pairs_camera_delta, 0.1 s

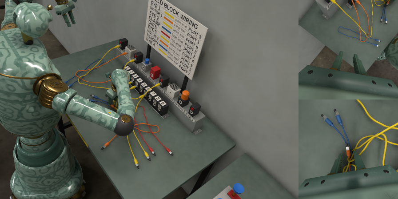R -202 7 1406, -30 56 77, 57 -55 61, 32. L -467 -455 1519, 20 78 59, -44 61 -66, 32. Base. Camera 1937, 12 -69 -71

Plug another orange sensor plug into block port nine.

R: position x=-5 y=+0 z=+5 rotation rx=-0.3 ry=+1.0 rz=+1.8 grip=-11 | base forward=+0 left=+0 turn_left=+0.0
